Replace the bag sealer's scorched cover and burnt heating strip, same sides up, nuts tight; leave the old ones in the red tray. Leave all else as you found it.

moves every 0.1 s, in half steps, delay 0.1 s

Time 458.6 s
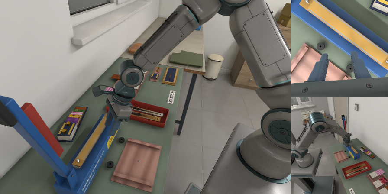C537 R479620361468594488465500594042e560504379

R540546554500568500500
R526572535500564498500
R512584519500556498500
R505580508502546500500
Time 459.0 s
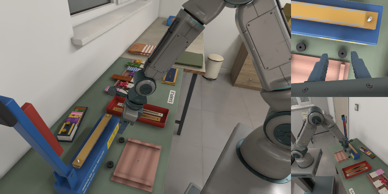C537 R485633369466594502510501599042e550503364

R502566502502530500500
R500554500
R500534502
R500516502
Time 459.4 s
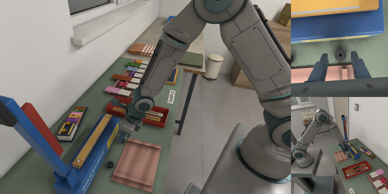C537 R485644370467594508524501597042e539509355

hold
R500500500
R500500500500500500495
R500508498500498500500
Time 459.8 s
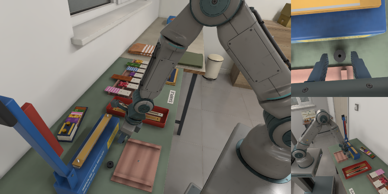C537 R485645370467594508524500597037e538509355

R500522500
R498526500500496500500
R500522500500496500500
R500514500
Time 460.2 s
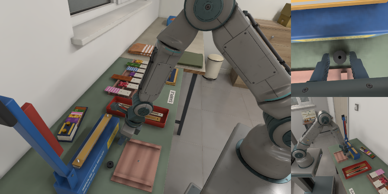C537 R485649370467594507521500598037e536513356

R500508500
hold
hold
R500500500500500500463
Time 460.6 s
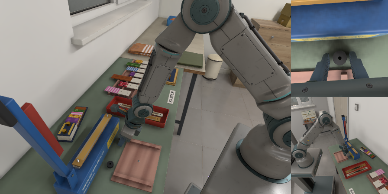C537 R485650370466594507521500598037e535513356

R500500500
hold
hold
R500494500
R500474500
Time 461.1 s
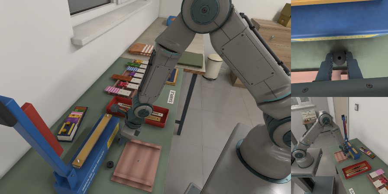C537 R485650370467594507521500598024e535513356

R500452500
R502430502500502500500
R502416502500508500500
R498398504500516500500
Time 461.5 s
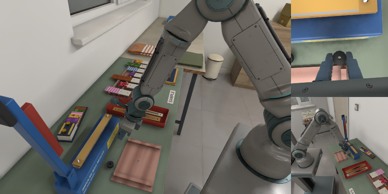C537 R485637370467594508523500597024e545504356

R487396509500522500500
R465418530500524500500e538474502
R446450544500522500500e506500515
R439478551500520500500
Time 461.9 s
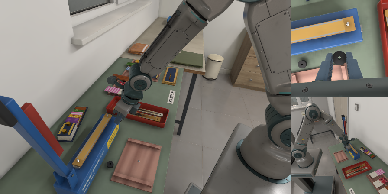C537 R479620375468594513538500592024e553498356

R444494544500516500500
R457508535500510500500
R471512525
R485508514500502502500
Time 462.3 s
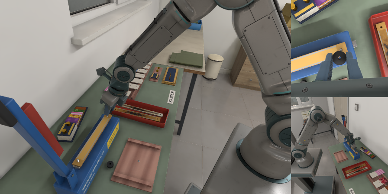C537 R470621383470594515546500589024e547503360

R494502505
R498500500
hold
hold
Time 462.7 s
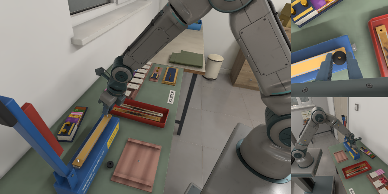C537 R469621383469594516546500589024e547503360

hold
R500500500
R500506500
R500510502
R500512502
R500512502
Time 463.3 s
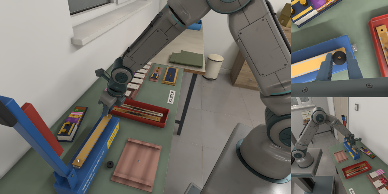C537 R469623384469594516546500589024e546504360

R498510500
R498508500
R498504498
R500502498
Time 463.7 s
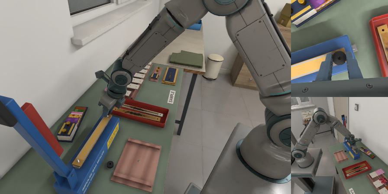C537 R468624384469594516546500589024e545505360

R502502498
hold
R504500500
R502502502
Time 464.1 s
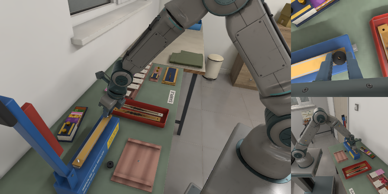C537 R469625383469594516546500589024e545505360

hold
R500504502
R500506502
R500510500
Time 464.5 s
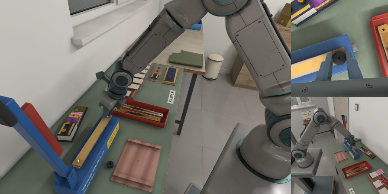C537 R469625384469594515546501589024e544506360

R500508500
R500504500
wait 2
R500502500500500500510
R500500500500500500504
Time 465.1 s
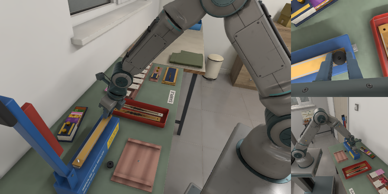C537 R469626384469594515546501589024e544506360

R503500508
R501498514
R482498518
R462498520502502500500
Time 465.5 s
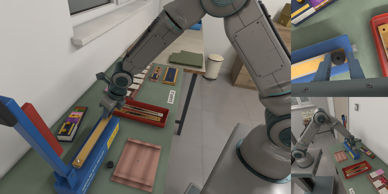C537 R469626384469594515546501589029e544507362

R471498507
R499500486
R533500468
R551498464
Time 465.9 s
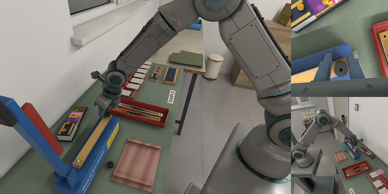C537 R465626385470594516547500588029e543507359

R549498473
R533498492
R502500520
R472502535
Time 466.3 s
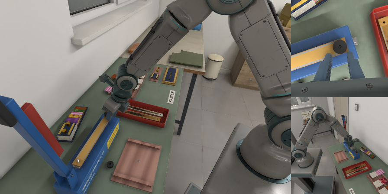C537 R474626381469594516547500588028e545504358

R449502532
R447502528
R469502507
R498500484
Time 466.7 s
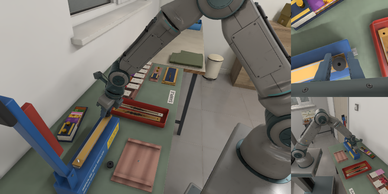C537 R464626387470594516546500589028e542509362

R533498466
R552498464
R550498475
R533498492
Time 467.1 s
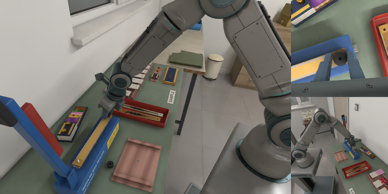C537 R471626382470594516547500588029e545504357

R500500520
R470502535
R449502532
R448502526
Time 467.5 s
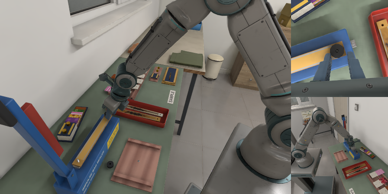C537 R469626384469594516546500589029e543507361

R471502507
R498500484
R531498467
R553498466
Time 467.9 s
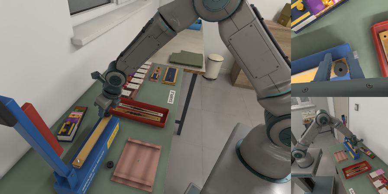C537 R465626385470594516547500588029e542507359

R549498473
R533498492
R502500520
R472502535
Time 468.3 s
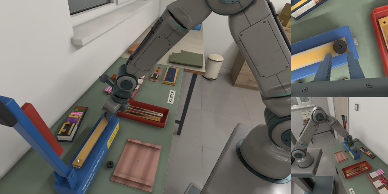C537 R474626381469594516546500589028e545504357

R449502532e484530536
R447502528
R469502509
R498500482
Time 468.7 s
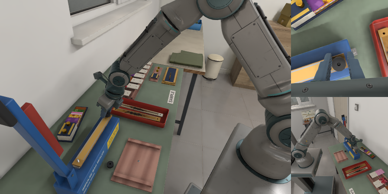C537 R464626387470594516546500589028e542509363

R531498467
R553498466
R551498472
R533498492
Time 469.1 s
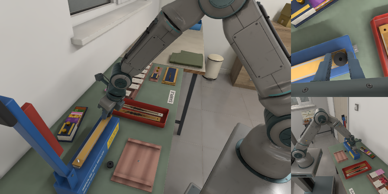C537 R471627382470594516547500588029e545504357

R500500520
R470502535
R449502530
R449502528
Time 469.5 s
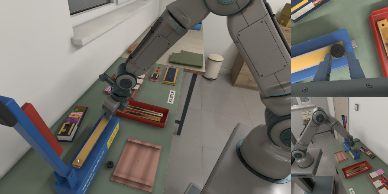C537 R469626384469594516546500589029e544507361

R471500507
R498500484
R531498467
R553500466
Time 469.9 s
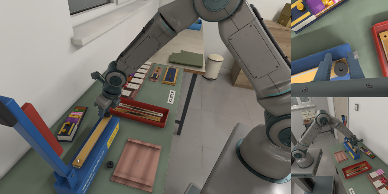C537 R465627385470594516547500588029e542507360

R551500472
R535500492
R502500518
R473500533
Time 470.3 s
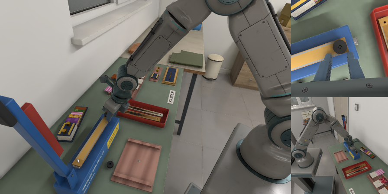C537 R474627381469594516547500589028e545504358

R470500517
R477500507
hold
hold
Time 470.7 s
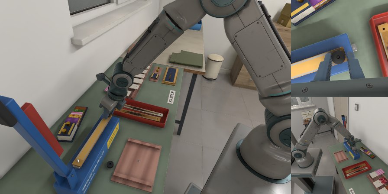C537 R469627384470594516546500589028e544506360

hold
hold
R503502508
R501502512500494498500
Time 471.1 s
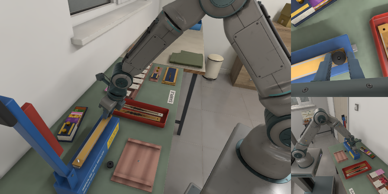C537 R469627384469594516546500589029e544506360

R479504510497470494500
R457504509497444490500
R469504495497430486500
R504500477499426486500
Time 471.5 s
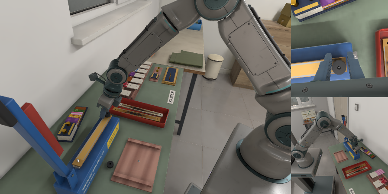C537 R463627385472596504515500599028e545513374

R542500481501426486500
R563500503501426486500
R555500522502428486500
R525502529505428487500
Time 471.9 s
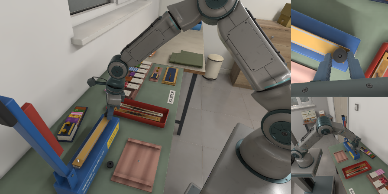C537 R473627385483598493463500593028e552516386

R479502514507426489500e486550536
R455502489509426489500e459556514
R456500460511426489500
R461500440512428495500
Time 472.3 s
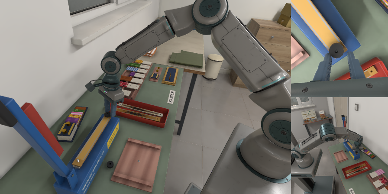C537 R470627386497600493421501561029e547525391

R483500450512428499500
R514500484512432499500
R522498522508456497500
R508500535
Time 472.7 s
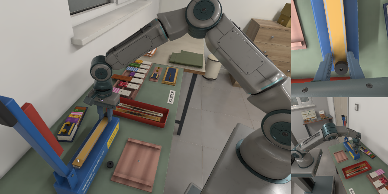C537 R469627379500600500402500519029e545525388

R499502532
R502500520500504500472
hold
R498500500
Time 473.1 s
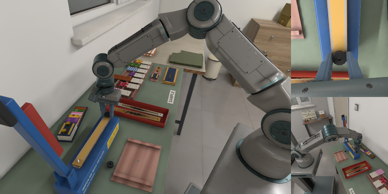C537 R469627384500600500402500519025e546526390

hold
hold
R500500500
hold
R498500498500500500500
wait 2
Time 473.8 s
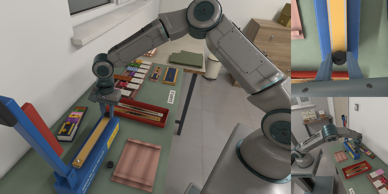C537 R469627384500600500402500519025e545526390

R498500500500544502500
R498500500500586502500
R498500500500608502500e491480473
R498498500500612502500
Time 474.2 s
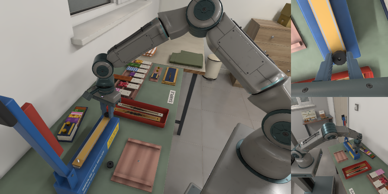C537 R469627384500600500421501562025e544524386

R498498500502612502500
R496498500502608502500
R496498500502584502500
R496498500502558502500
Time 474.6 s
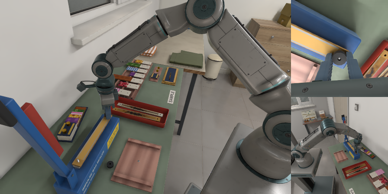C537 R469627383500600499481501598025e542520380

R496498500502542502500
R496498500502540502500
R494498503502540502500
R494498503502538502500
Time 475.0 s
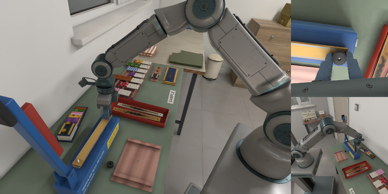C537 R469627383500600499508501600025e541519378

R494498503502538502500e497496492
R494498503502540502500
R494498503502540502500
R494498503502540502500
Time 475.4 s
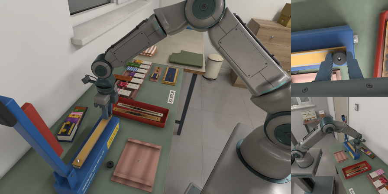C537 R469627383500600499534501594025e540519376

R494498503502540502500
R494498503502538502500
R496498502502538502500
R496498502502540502500
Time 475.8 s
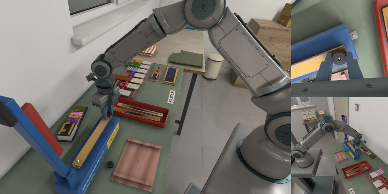C537 R469628383500600499556501583025e540518374

R496498502502540500500
R496498504502540500500
R496498504502540500500
R496498504502540500500
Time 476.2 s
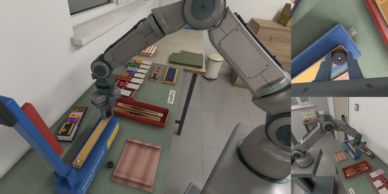C537 R469628383500600499576500565026e538517371

R498498502502540502500
R500498502502542502500
R500498500502540500500
R500498500500540500500
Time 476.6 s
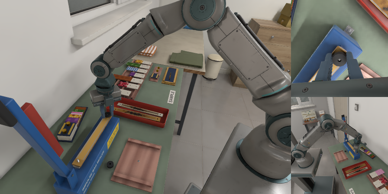C537 R469628384500600500590500543025e537516368

R500498500500538500500
R500498500500544500500
R500500500500496500500
R500500500
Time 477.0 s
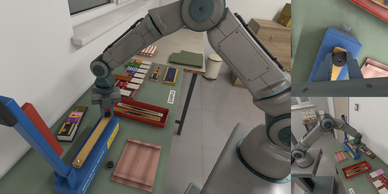C537 R469628384500600500596500527025e537516366

hold
hold
hold
R500498498500522500500
R500498498500548500500
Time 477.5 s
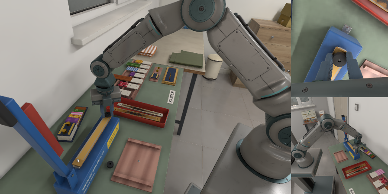C537 R469628384500600500595500532025e537516366

R500498498500562500500
R500498498500562500500
R500498500500548500500
R500498498500530500516
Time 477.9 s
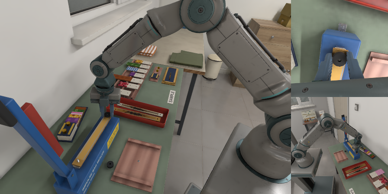C537 R469628384500600500600500494026e535516363

R500498500500516502500
R500498500
hold
R500496500
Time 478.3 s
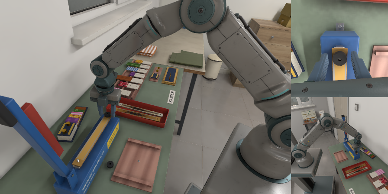C537 R469627384499600500599501485042e535515362

R500480498
R503462492502496500500
R511462467506482499500
R520472440512464499500
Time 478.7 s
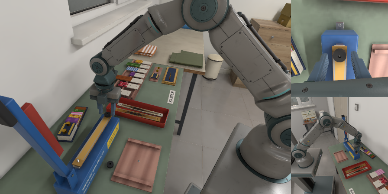C537 R469622382499600501599501487042e538511359

R524486421516448498500
R523494417518438502500
R522500419521434504500
R522500421521434506500
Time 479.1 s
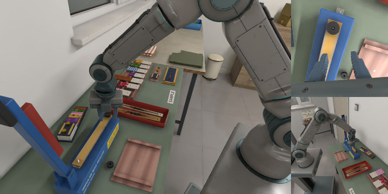C537 R474620366496599512597501525042e542503347

R518498422519436508500e527470453
R516500424517436510500
R516512428515434512500
R513528432514436515500
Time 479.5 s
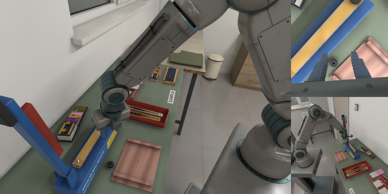C537 R477620351481596521575500567042e547498337

R507544451511444513500
R501552474507454513500
R499558486505460512500
R501564490505460510500
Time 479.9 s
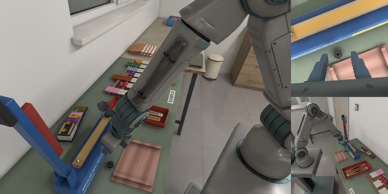C537 R479629342465592517544500590042e544501322

R499566492505462510500
R496558496503474508500
R496546502
R498526504
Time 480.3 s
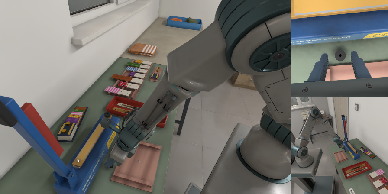C537 R478642340457589511523500597042e535515303

R500510502500500502500
hold
hold
R500514500500496500495
